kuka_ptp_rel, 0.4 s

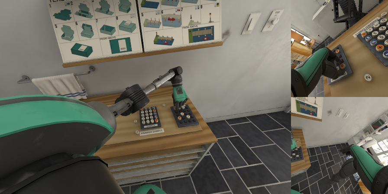R joints 130 29 -71 89 -96 106 -122, 482 -73 1280, 0 0 -100, 100 0 0, 96, tips 15 -12 123, 21 106 124, 4 106 125, -13 107 122, -28 104 102. L joints 68 22 -37 39 72 -111 -121, 555 250 802, 1 1 -100, 64 77 1, 10, tips 15 -28 124, 16 -62 126, 7 -45 63, -10 -42 56, -22 -42 51. Torso joints 225. Base. Head 43 34. Camera 129 60 1284, 51 56 -65, 67 -73 -10

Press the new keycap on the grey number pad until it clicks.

R: PTP_REL {A1 -0.03, A2 -0.02, A3 -0.02, A4 -0.06, A5 -0.02, A6 -0.03, A7 -0.04}
L: PTP_REL {A1 0.82, A2 1.06, A3 -0.94, A4 2.41, A5 -2.19, A6 1.09, A7 0.74}
L: GRIP(13.7)
L: SET_index({index_x -0.5, index_y -2.5, index_z -0.5})
L: SET_middle({middle_x 0.0, middle_y 1.4, middle_z 5.9})
L: SET_ring({ring_x 0.2, ring_y 1.5, ring_z 6.0})
L: SET_little({little_x -0.4, little_y 1.0, little_z 3.1})
